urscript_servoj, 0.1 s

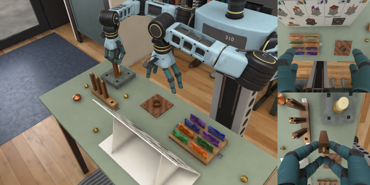R joints 110 93 -96 118 -85 101 24, 371 -411 222, 2 0 -100, -100 -2 -2, 14, tips 19 -15 131, 19 15 131, -19 5 130, -19 -5 130. L joints 107 6 -80 83 -74 103 -9, 407 -52 315, 0 0 -100, 0 -100 0, 112, tips 19 66 131, 19 -66 131, -19 -66 131, -19 66 131. Torso joints 727. Base. Camera 903 434 895, -45 -59 -67, -74 67 -10
servoj([1.9128, 1.6202, -1.6826, 2.0509, -1.4845, 1.7646, 0.4245]) # right
rq_move(224) # right
set_thumb([0.019, -0.015, 0.131]) # right
set_index([0.019, 0.015, 0.131]) # right
set_middle([-0.019, 0.005, 0.130]) # right
set_ring([-0.019, -0.005, 0.130]) # right
servoj([1.8683, 0.1021, -1.4021, 1.4567, -1.2916, 1.7944, -0.1594]) # left
rq_move(0) # left
set_thumb([0.019, 0.066, 0.131]) # left
set_index([0.019, -0.066, 0.131]) # left
set_middle([-0.019, -0.066, 0.131]) # left
set_ring([-0.019, 0.066, 0.131]) # left
set_torso([0.727])
set_base([0.000, 0.000, 0.0000])

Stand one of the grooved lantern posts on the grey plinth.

servoj([1.9542, 1.7478, -1.6400, 1.9283, -1.5236, 1.8775, 0.1484]) # right
rq_move(254) # right
set_thumb([0.019, -0.002, 0.125]) # right
set_index([0.019, -0.005, 0.121]) # right
set_middle([-0.019, -0.013, 0.120]) # right
set_ring([-0.019, 0.013, 0.120]) # right
servoj([1.8691, 0.1005, -1.4024, 1.4521, -1.2921, 1.7955, -0.1623]) # left
